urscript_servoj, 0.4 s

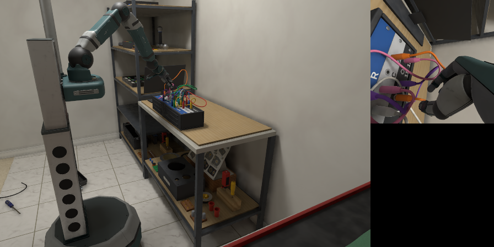R joints -24 42 108 -22 -46, 639 245 982, 52 -24 -82, 51 86 7, 11, tips 15 28 124, 15 65 126, 6 43 74. Torso joints 734. Base. Camera -4 -1337 1339, 40 85 -35, 90 -43 0
servoj([-0.4219, 0.7404, 1.8817, -0.3919, -0.8008])
rq_move(226)
set_thumb([0.015, 0.028, 0.124])
set_index([0.015, 0.065, 0.126])
set_middle([0.006, 0.043, 0.074])
set_torso([0.734])
set_base([0.000, 0.000, 0.0000])

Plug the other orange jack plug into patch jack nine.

servoj([-0.4045, 0.8185, 1.8205, -0.4114, -0.8090])
rq_move(227)
set_thumb([0.015, 0.029, 0.124])
set_index([0.015, 0.066, 0.126])
set_base([0.000, 0.000, 0.0004])
